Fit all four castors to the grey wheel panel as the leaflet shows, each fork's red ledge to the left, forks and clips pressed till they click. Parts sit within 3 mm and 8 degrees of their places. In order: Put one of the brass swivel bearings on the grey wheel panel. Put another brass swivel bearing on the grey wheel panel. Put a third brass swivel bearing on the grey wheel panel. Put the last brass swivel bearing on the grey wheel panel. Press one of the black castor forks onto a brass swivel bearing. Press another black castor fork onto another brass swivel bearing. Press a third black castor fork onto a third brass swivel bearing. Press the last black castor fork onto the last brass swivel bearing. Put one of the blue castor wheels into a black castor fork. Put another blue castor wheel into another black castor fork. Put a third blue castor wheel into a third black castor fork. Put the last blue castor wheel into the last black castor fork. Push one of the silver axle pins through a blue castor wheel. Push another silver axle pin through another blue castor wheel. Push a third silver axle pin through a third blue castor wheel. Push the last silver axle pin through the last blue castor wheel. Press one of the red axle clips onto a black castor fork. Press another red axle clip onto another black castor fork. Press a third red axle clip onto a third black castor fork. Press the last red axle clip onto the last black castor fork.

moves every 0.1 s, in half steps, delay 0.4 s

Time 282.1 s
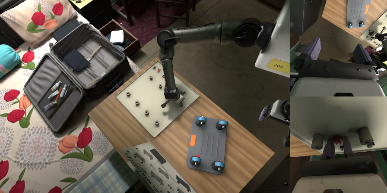C563 R511822396525594524431500572026e501713435 L593696308500600500412500548094e661658264

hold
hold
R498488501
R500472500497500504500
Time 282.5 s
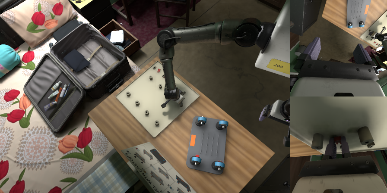C563 R511822396525594524431500572017e501713435 L593696308500600500412500548094e661658264

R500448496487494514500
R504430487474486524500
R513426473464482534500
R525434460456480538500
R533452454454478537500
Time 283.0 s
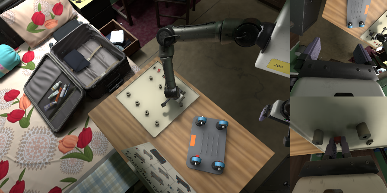C563 R511817396523595522430500572017e500711436 L593696308500600500412500548094e661658264

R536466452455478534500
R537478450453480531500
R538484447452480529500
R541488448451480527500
